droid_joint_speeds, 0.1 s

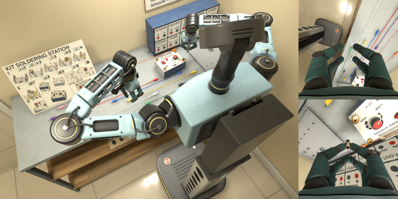R joints 93 47 -94 105 72 -89 4, 524 -214 141, 26 -19 -95, 57 82 0, 6, tips 19 -12 130, 19 10 130, -19 6 130, -19 -5 130. L joints 142 77 -122 143 -68 93 83, 296 239 220, 0 0 -100, 94 34 0, 21, tips 18 18 131, 19 -19 131, -19 -19 131, -19 19 131. Torso joints 667. Base. Camera -211 353 963, 51 -20 -84, -43 -90 -5

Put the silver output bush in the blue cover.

[-0.02, -0.58, -0.02, -0.15, -0.01, 0.09, -0.14, 1.00, 0.000, 0.000, 0.000, 0.000, 0.000, 0.000, 0.000, 0.000, 0.000, 0.000, 0.000, 0.000, -0.02, 0.01, -0.02, 0.02, -0.04, -0.02, 0.01, 0.81, 0.000, 0.000, 0.000, 0.000, 0.000, 0.000, 0.000, 0.000, 0.000, 0.000, 0.000, 0.000, 0.013, 0.000, 0.000, 0.00]
